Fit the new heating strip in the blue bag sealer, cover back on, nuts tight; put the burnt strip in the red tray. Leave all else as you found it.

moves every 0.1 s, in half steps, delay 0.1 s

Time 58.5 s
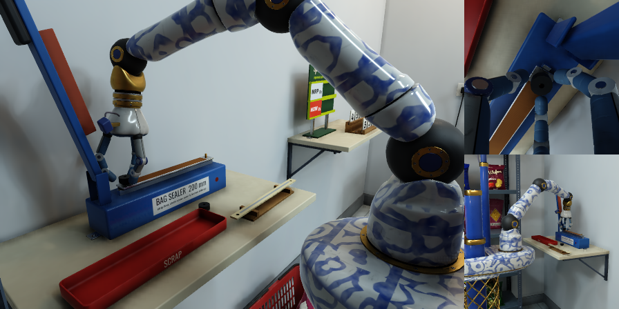C517 R437556410490599488421499562037t500474647i523513646m477513646e517474392

Rt500506500i493496500m507497500
R500498500500498500500i496498500m509496500
R499498502500496500500t500506500i496498500m504498500
Rt500505500i499500500m504498500
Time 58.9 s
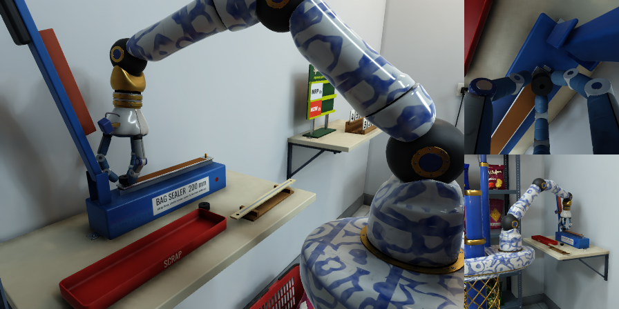C517 R437556410490599488420499560026t500479647i519511647m483510647e517473392

R502500501500498500500t500505497i493496497m505497497
R500500500500496500500t500510495i487492494m512493494
R500500500501488503500t500514492i481489489m517490489
R502500501505452507500m516490490
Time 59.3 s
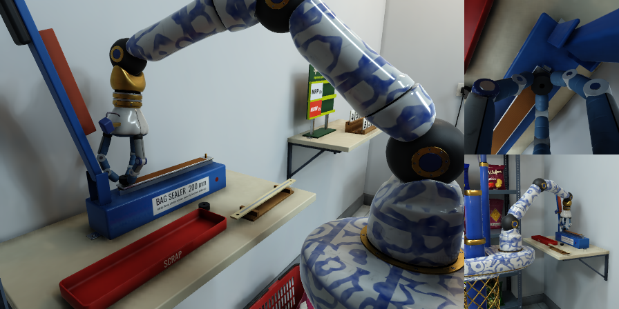C517 R436556410490599488418499558022t500481646i517510646m484509646e517473392

R502498501508414511500t500514493m517491490
R502498501510394511500t500514493i482487489m517490490
R502498501511392514500
R502498501511390514500
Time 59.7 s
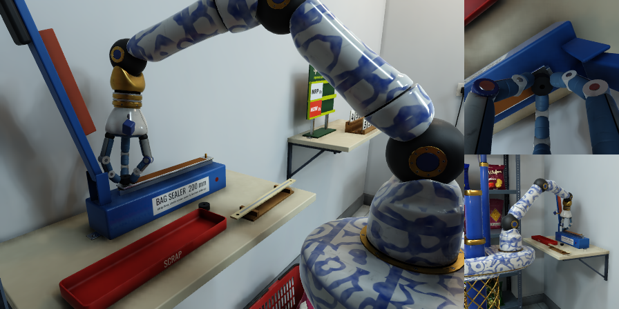C517 R437556410490599488401490497021t500482645i516511646m485510646e519474396

R502498501511390514500m518489489
R501498503511390514500
R501498503511392514500
R501498503511392514500
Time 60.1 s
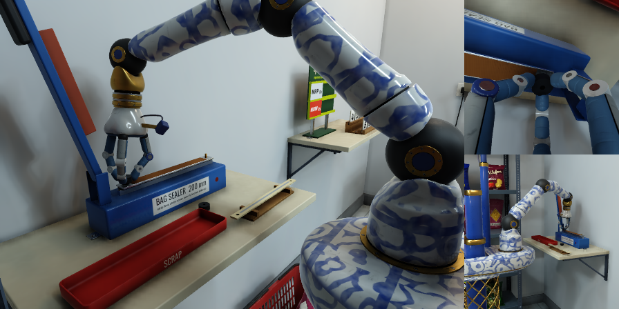C517 R437556410490599488436485425021t500483645i516512646m484510646e520475401

R501498503511390514500t500512495i483485489m520488488
R499498502511390514500
R501498503510390516500i485485490m521489487
R501498503510390516500
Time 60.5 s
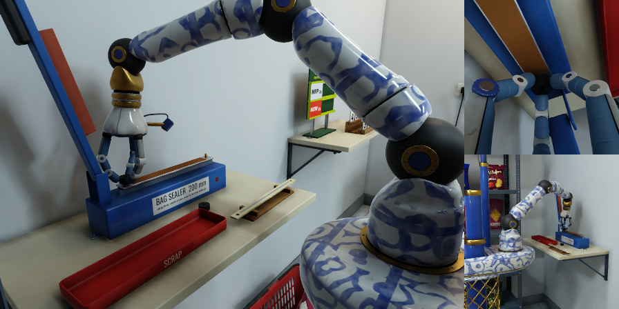C517 R437556410491599488513489401021t500482645i515511645m483509647e521477406

R501498503510390516500
R501498503511392514500
R501498503511398514500i487486492m522490486
R501498503506436510500
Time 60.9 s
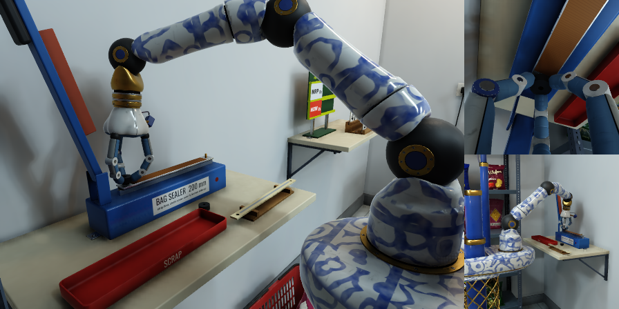C517 R437556410491599489582501442021t500481646i514510644m483509647e522479410

Rt500515493i488486493
R501498503499498502500
hold
Rt500512495i490491495m516492491
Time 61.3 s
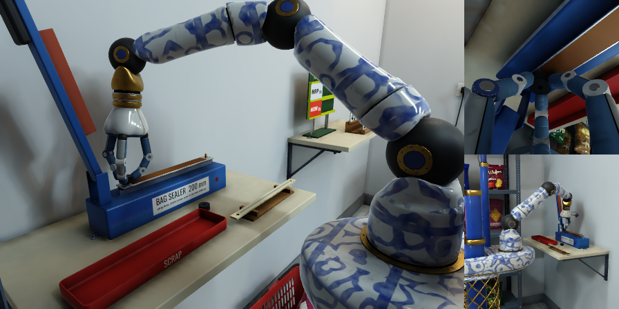C517 R437556410490599489591504459021t500481646i515509644m484509646e523480411

Rt500504498i497497498m506497497
Rt500499500i500501500m499500500
R498500504498504499500t500499500i501501500m499501500
R499500502498512499500t500498500i502501501m499501500
R500500500495546496500i503501500m499500499
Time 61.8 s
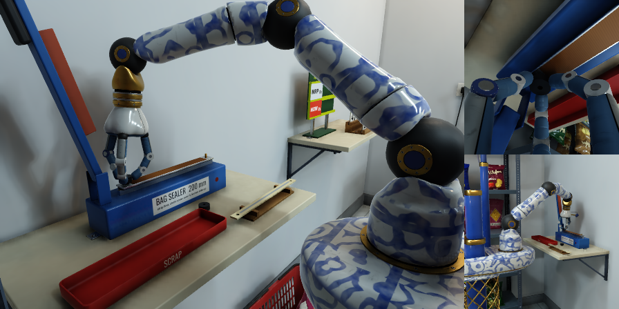C517 R437556410490599489590504457025t500479647i515511644m481511647e522480411

R500500500491580491500t500495500i506502501m496502499
R498500499490594489500m495501499
R500500500491596487500t500496500i504501502
R500498500491598487500i503501501m498501500
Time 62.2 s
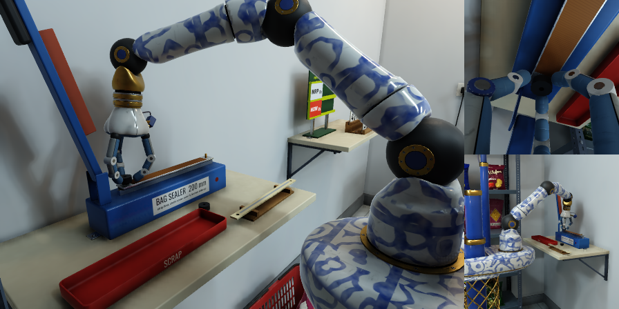C517 R437556410490599488544494410035t500474647i521513645m477513646e522478407

R500500500490598489500i502501501
R500500500490598489500
R500498500490598489500
R500500500490598489500
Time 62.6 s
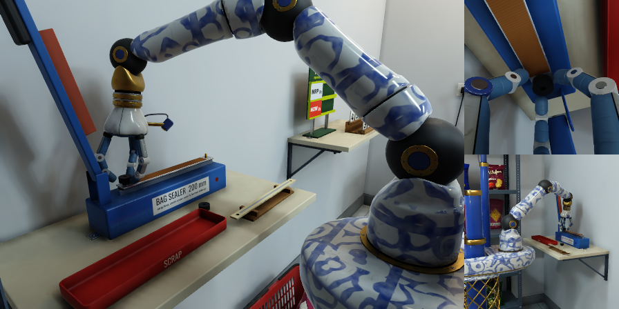C517 R437556410490599488471486405037t500473647i523513646m477513646e521476402

R501500498491596487500
R501498498489596486500
R500500500490598489500
R501500503490598489500
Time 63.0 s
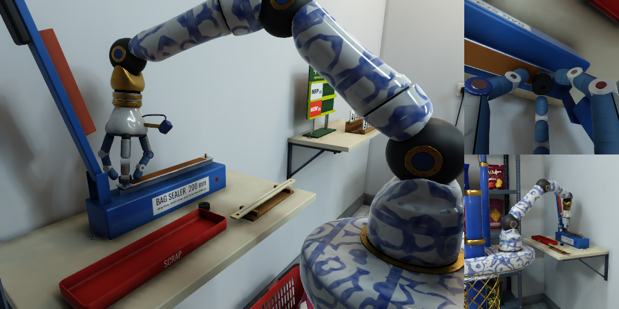C517 R437556410490599488420485442037t500473647i523513646m477513646e519474398

R500500500490598489500
R500500500491598487500
R500500500491596487500
R500498500490598489500
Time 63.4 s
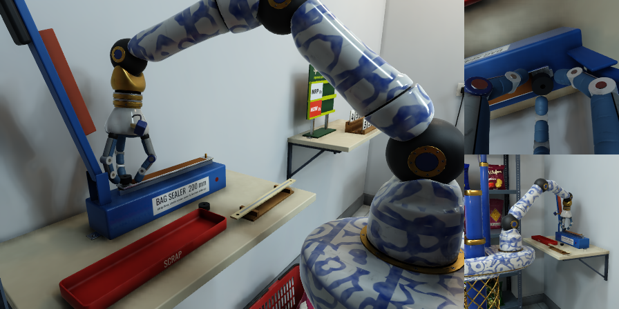C517 R437556410490599488403493522038t500473647i523513646m477513646e518474394

R501498498490592489500
R501500498495556493500
hold
R502500501500502500500
